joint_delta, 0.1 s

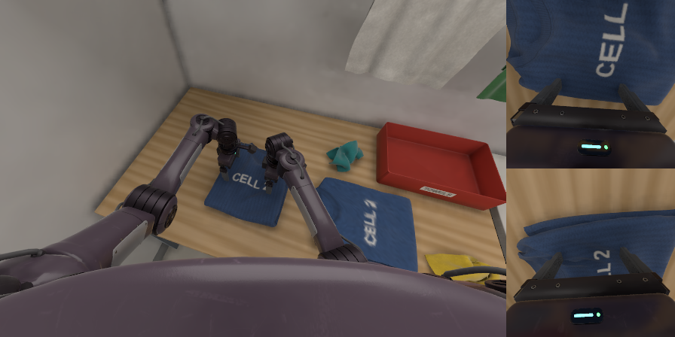R joints 14 -5 -18 79 -5 -93 -49, 505 -77 53, 0 0 -100, -95 32 0, 110. L joints 39 1 -20 48 -69 -76 -25, 562 88 52, 0 0 -100, -95 32 0, 110. Torso joints 864. Base. Head 0 58. Camera 126 0 741, 53 0 -85, 0 -100 0

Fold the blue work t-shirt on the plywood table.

R501500499495500505500500 L500501495498507505496500 B500500500
